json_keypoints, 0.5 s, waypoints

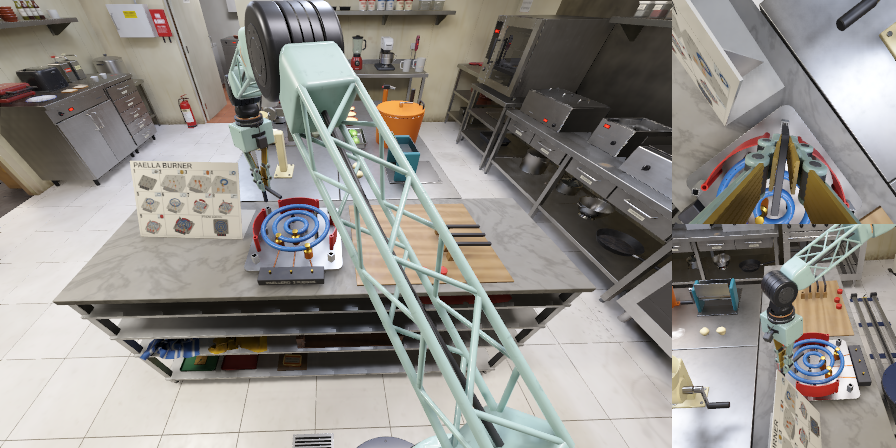R 914 469 184, 0 0 -100, 71 -71 0, 11. Camera 64 208 726, 74 -2 -67, -3 -100 0
{"arm": {"points": [913.7, 469.0, 303.5, 902.5, 480.0, 183.5, 924.5, 458.0, 183.5]}}

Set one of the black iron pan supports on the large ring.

{"arm": {"points": [912.8, 467.6, 280.5, 905.9, 474.9, 160.5, 920.1, 460.7, 160.5]}}
